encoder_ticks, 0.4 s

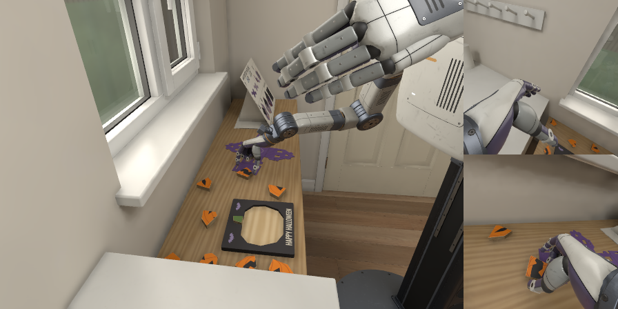R joints -15 30 2 112 1 -61 78, 465 -392 762, 33 21 -92, 57 -82 2, 46, tips 15 5 125, 16 88 125, 7 43 74, -10 41 66, -21 39 60. L joints 74 58 -30 136 67 -90 106, 473 171 1268, 38 -66 -65, -89 -44 -8, 96, tips 15 12 123, 21 -106 124, 4 -106 125, -13 -107 122, -28 -104 102. Torso joints 710. Base. Camera 627 504 1355, -11 -85 -51, -99 15 -5
1874,2394,2070,3327,2059,1349,2939,46,15,5,125,16,88,125,7,43,74,-10,41,66,-21,39,60,2886,2707,1705,3592,2806,1024,3257,96,15,12,123,21,-106,124,4,-106,125,-13,-107,122,-28,-104,102,710,0,0,2048

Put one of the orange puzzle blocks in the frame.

1876,2375,2062,3293,2035,1379,2945,38,15,10,125,15,80,125,7,43,74,-10,40,65,-21,39,59,2887,2707,1705,3592,2806,1023,3257,96,15,12,123,21,-106,124,4,-106,125,-13,-107,122,-28,-104,102,710,0,0,2048
